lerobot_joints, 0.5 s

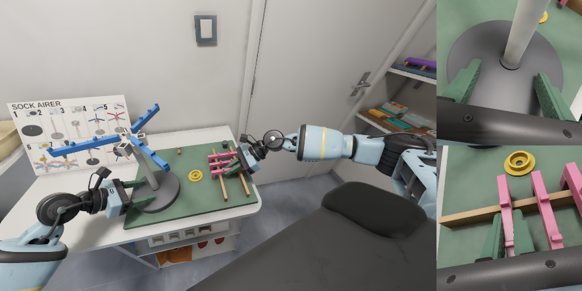R joints 84 67 -80 105 -59 40 -65, 482 -223 59, 19 77 -61, 97 -24 0, 11. L joints 55 30 -34 101 -105 64 -38, 529 77 60, 24 -78 -58, -96 -29 0, 70. Torso joints 430. Base. Head -26 43. Camera 177 -36 525, 66 -32 -68, -43 -90 0
{"right_j1.pos": 84.2, "right_j2.pos": 67.2, "right_j3.pos": -80.4, "right_j4.pos": 105.3, "right_j5.pos": -58.7, "right_j6.pos": 40.2, "right_j7.pos": -64.6, "right_grip.pos": 10, "left_j1.pos": 54.8, "left_j2.pos": 29.8, "left_j3.pos": -33.8, "left_j4.pos": 101.1, "left_j5.pos": -105.0, "left_j6.pos": 64.2, "left_j7.pos": -38.4, "left_grip.pos": 64, "t1.pos": 429.7, "forward.pos": 0.0, "left.pos": 0.0, "turn_left.pos": 0.0, "pan.pos": -25.6, "tilt.pos": 42.7}

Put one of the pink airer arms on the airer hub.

{"right_j1.pos": 97.4, "right_j2.pos": 66.4, "right_j3.pos": -78.7, "right_j4.pos": 109.6, "right_j5.pos": -60.1, "right_j6.pos": 49.1, "right_j7.pos": -50.9, "right_grip.pos": 0, "left_j1.pos": 54.8, "left_j2.pos": 29.8, "left_j3.pos": -33.8, "left_j4.pos": 101.0, "left_j5.pos": -105.0, "left_j6.pos": 64.2, "left_j7.pos": -38.4, "left_grip.pos": 64, "t1.pos": 429.8, "forward.pos": -0.1, "left.pos": -0.2, "turn_left.pos": 0.0, "pan.pos": -25.5, "tilt.pos": 42.7}
